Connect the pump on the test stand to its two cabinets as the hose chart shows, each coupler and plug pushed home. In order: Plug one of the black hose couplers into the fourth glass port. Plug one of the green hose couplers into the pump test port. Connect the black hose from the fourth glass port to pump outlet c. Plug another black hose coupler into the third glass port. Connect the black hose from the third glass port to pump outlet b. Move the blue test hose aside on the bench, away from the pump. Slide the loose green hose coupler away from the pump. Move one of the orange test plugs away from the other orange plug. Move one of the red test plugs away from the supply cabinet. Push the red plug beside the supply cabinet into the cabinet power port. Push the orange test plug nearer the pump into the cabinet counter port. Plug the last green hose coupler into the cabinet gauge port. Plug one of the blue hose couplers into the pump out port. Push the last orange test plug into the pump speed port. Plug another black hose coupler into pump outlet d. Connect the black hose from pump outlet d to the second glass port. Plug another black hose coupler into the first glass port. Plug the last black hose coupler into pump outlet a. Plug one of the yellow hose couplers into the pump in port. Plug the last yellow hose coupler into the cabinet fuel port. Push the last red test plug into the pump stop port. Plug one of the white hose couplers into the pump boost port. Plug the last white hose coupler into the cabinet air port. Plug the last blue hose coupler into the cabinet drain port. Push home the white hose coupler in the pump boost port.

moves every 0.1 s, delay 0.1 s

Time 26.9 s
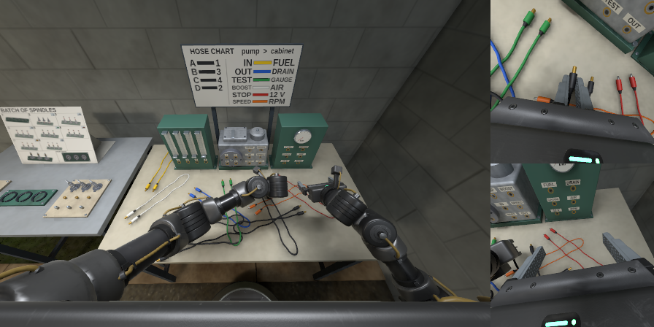C548 R570635347503558581599486506110e614634248 L515665360475582551590500544013e459620300 E500548

L457486517500509500500
L452492519500510500500
L450496520500510501500
L450499519500510500500
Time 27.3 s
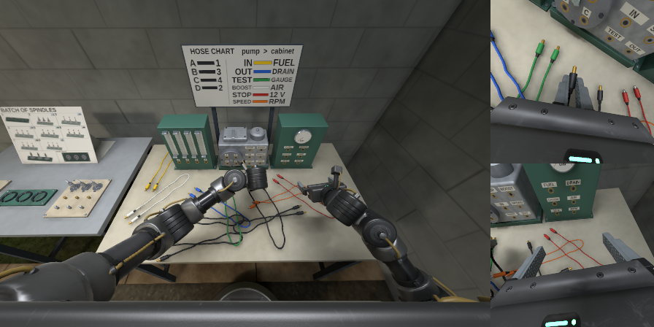C548 R570635347503558581599486506110e614634248 L499660367482582554595500533013e444625299 E500548

L450500520500510500500
L450500520501510500500e464501495
Re500500500 L450500520501509500500e465498496
L450502519500509500500e466497496
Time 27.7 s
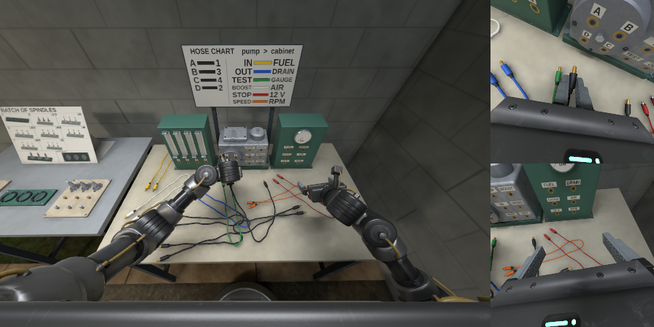C548 R571635347503558581599486506110e613634248 L479660375489582556598500519013e428627297 E500548

Re504497501 L452505518500510500500
L456508516500509500500
L462508514500508500500
L474507510500505500500
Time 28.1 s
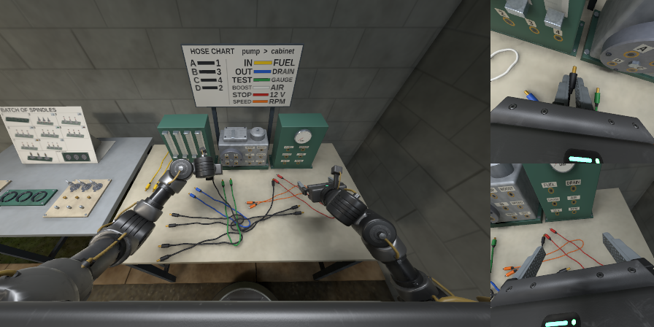C548 R571635347503558581599486506110e614634248 L460661383497582558600500506013e415625296 E500548

L483505507500503500500
L492503503
L497501501500501500500
hold
